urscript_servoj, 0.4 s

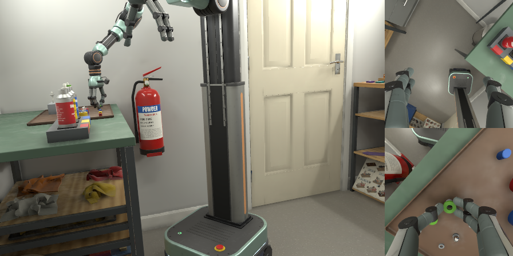R joints -36 56 88 57 -53 -17, 230 -539 891, 0 0 -100, 97 25 0, 17, tips 0 -18 146, 12 16 147, -12 16 147. L joints 39 -1 76 -1 -115 90, 596 232 1135, 0 0 -100, 0 -100 0, 126, tips 0 75 145, 12 -74 147, -12 -74 147. Torso joints 945. Base. Camera 1184 843 1058, -76 -62 -20, -62 78 -6
servoj([-0.6295, 0.9695, 1.5328, 0.9871, -0.9180, -0.2932]) # right
rq_move(220) # right
set_thumb([0.000, -0.018, 0.146]) # right
set_index([0.012, 0.016, 0.147]) # right
set_middle([-0.012, 0.016, 0.147]) # right
servoj([0.6801, -0.0111, 1.3270, -0.0096, -2.0074, 1.5732]) # left
rq_move(0) # left
set_thumb([0.000, 0.075, 0.145]) # left
set_index([0.012, -0.074, 0.147]) # left
set_middle([-0.012, -0.074, 0.147]) # left
set_torso([0.945])
set_base([0.000, 0.000, 0.0000])

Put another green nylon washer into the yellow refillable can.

servoj([-0.6264, 1.0762, 1.7235, 0.9851, -1.0385, -0.1845]) # right
rq_move(251) # right
set_thumb([0.000, -0.013, 0.144]) # right
set_index([0.012, 0.011, 0.146]) # right
set_middle([-0.012, 0.014, 0.146]) # right
servoj([0.6809, -0.0100, 1.3253, -0.0083, -2.0066, 1.5731]) # left
set_base([0.000, 0.000, -0.0002])
